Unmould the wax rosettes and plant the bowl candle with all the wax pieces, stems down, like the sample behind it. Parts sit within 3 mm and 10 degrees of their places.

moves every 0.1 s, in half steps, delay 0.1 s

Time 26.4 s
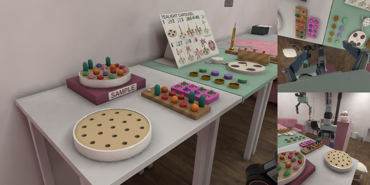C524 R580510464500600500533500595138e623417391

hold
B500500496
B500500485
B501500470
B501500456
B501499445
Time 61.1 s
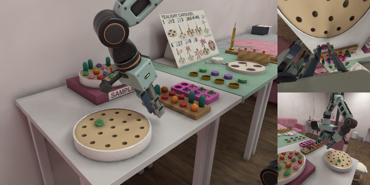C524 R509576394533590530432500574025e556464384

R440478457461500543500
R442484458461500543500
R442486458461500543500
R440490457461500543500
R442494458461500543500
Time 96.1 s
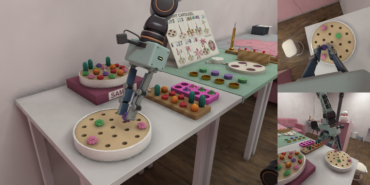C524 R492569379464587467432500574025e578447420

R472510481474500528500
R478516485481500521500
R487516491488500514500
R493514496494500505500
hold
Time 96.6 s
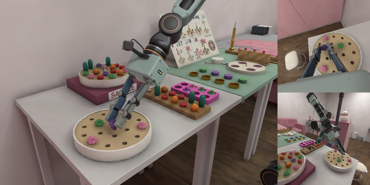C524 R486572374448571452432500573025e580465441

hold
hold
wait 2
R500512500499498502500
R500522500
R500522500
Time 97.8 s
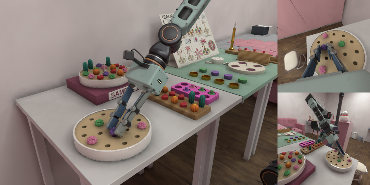C524 R486578374448570451431500573025e579472444

hold
hold
hold
R500502500498500499510
R500502500498500499507
R500502500500500500500
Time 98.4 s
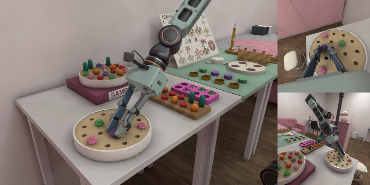C524 R486579374448570451431500573025e579473444

hold
R498492499
R500474500
R513456509504500493500
R532446527513500485500
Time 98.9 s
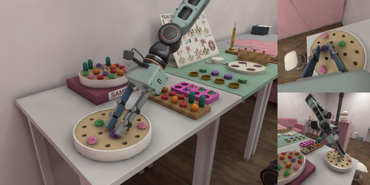C524 R486577374448570451431500573032e579471444

R558448547525498474500
R581462562535498463500
R592472575538500458500
R595480577540500455500
R596488580541500453500
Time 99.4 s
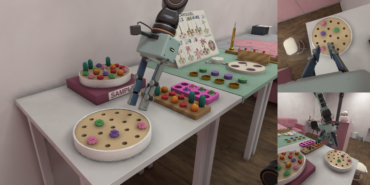C524 R503565388469591471431500573032e587442425

R595494581543500454500
R596498582543500454500
R598502584544500453500
R596506582544500453500
R596512582544500453500e457524478
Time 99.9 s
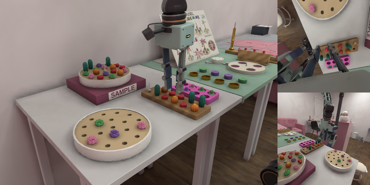C524 R527563408505600505431500573032e586434407

R600518585544500453500
R598522584544500453500
R591524576540500455500
R582528568536500461500
R565530554527500470500
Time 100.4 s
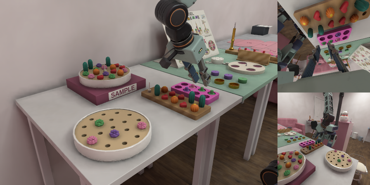C524 R555567432548576544432500573032e573443402

R548530540520500477500
R529526525515500486500
R514518512507498493500
R507512504502498497500
hold
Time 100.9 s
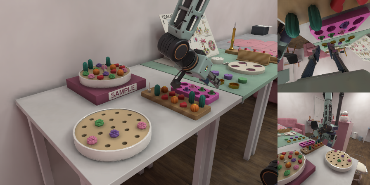C524 R566574442560558555432500574032e563455401

R500502500
hold
hold
hold
R501512498500500500489
R501522498
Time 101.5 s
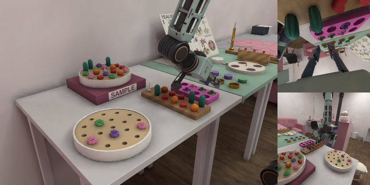C524 R566575442560558556432500573032e563455401

R500526500
R500522500
R500516500
R500510500
R500506500500502500500
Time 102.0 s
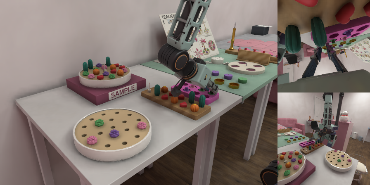C524 R566580442560558556432500573021e560460401

hold
R500500500500500500500
hold
hold
R500500500500500500487
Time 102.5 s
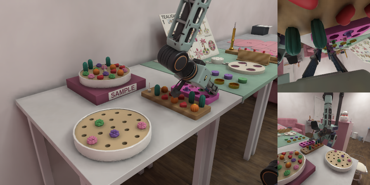C524 R566581442560558555432500573021e560461401

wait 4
R500500500500500500497
R500500500500500500497
R500500500500500500504
hold
hold
hold
R500482500
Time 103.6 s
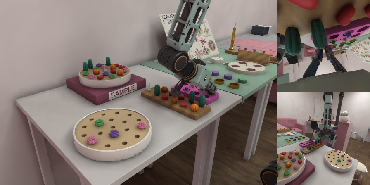C524 R566581442560558555432500574011e560461401

R498462499499500502500
R488448489490500510500
R476444479481500521500
R462452467471500531500
R454466461464500539500
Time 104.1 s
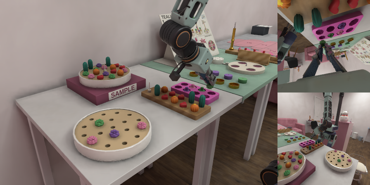C524 R563570438553569549432500573011e569448401

R450478459460502541500
R452486460460502541500
R452494460462500542500
R452500460462500542500
R450506459461500543500
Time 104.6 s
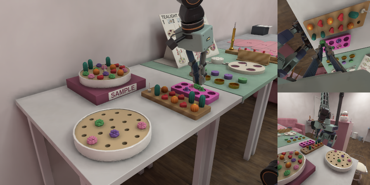C524 R549565427520596519432500573011e590432407

R450512459459500542500
R450518459459500542500
R450524459459500542500
R451534462460502545500
R453544463461502543500
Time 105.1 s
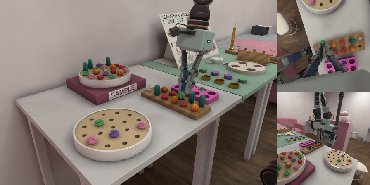C524 R538569417486598486432500573011e602432423

R456556468467500538500
R466562475473500530500
R481556482483502518500
R491544492493502507500
R498528496
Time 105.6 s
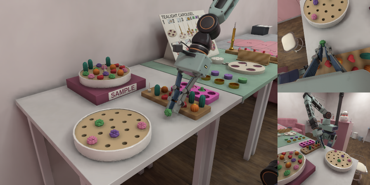C524 R528584409458582461432500574011e609457454

R501514498
R501504498500500500500
hold
hold
R501502498500500500526
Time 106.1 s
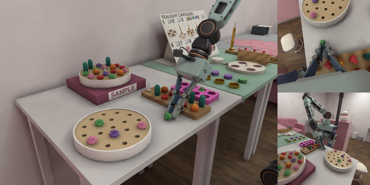C524 R528586409458582461432500574011e609461457

hold
R500502500
hold
hold
hold
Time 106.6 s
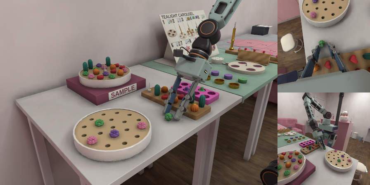C524 R528586409457582461432500574036e609461457

R501492498
R501474498
R499464497506500492500
R497470493517498478500
R491478489527498468500
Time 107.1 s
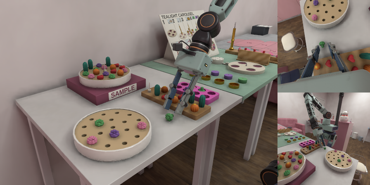C524 R528582408459583463432500574037e609455453

R487482487532500464500e405422351
R486484488536500461500e416450361
R488490489538500458500e420478373
R487492491542500456500e417502381
R487494491543500454500
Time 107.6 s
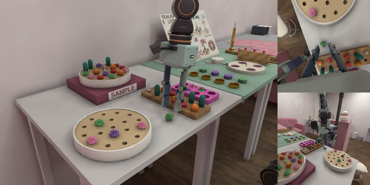C524 R525577405494600493432501573037e586439418

R486496488543500454500
R486500488544500453500
R488504489544500453500
R490506490541500458500
R493510493534498465500
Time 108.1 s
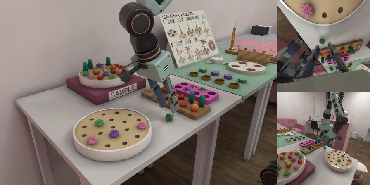C524 R521576402535588531433501574037e563453393

R496512495526498472500
R496512495520500477500
R498510496513500487500
R500510500506500495500
hold
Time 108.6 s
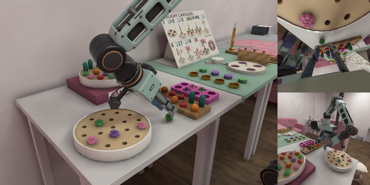C524 R520578401552571547432500574037e552474381

hold
R500500500500498500500
hold
hold
R502512497500498500500
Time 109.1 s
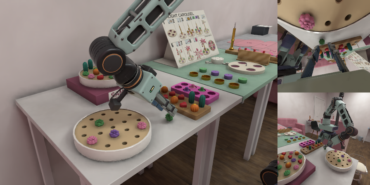C524 R520579401552571548432500573037e551475380

R506522495501496498500
R505526496
R503524499500498500500
R500518500
R501514498
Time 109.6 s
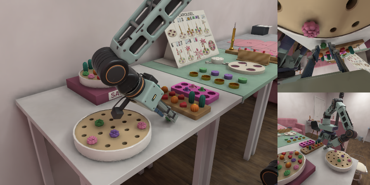C524 R521584400551571549430500572037e550478379

R500510500
R500506500
hold
hold
R500502500500500500483
hold
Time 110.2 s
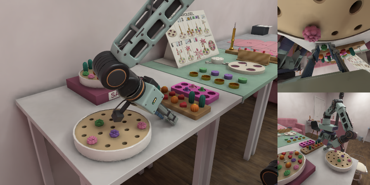C524 R521586400551571549430500572037e550479379

hold
hold
hold
R500500500500500500493
R500500500500500500504
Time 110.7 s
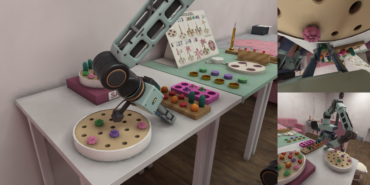C524 R520586400551571550430500572025e550479379

hold
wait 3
R498488496495498504500
R492474490490494508500
R486464481482488516500
R480464472474482524500
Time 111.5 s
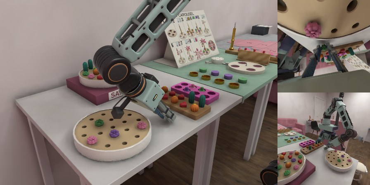C524 R520584400549573549429500571025e552475380

R476464467469478527500
R473466462464474529500
R470470463459474528500
R469472464456474526500
R469476464454474525500
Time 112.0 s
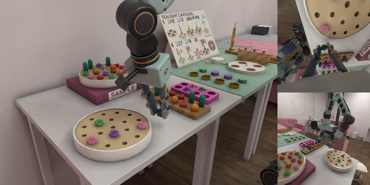C524 R513574390518594529415500553025e564451388

R470480465454474522500
R469482464453474519500
R465484466450474517500
R465488466449472514500
R462490467448472513500
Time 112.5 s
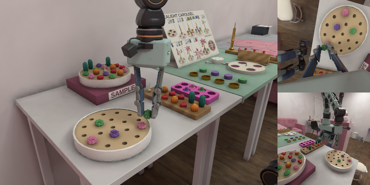C524 R505569380497599488404500529025e574446409

R462496467449474511500
R462500467448474508500
R464506471452476506500
R469512474459480504500
R477520480468486500500
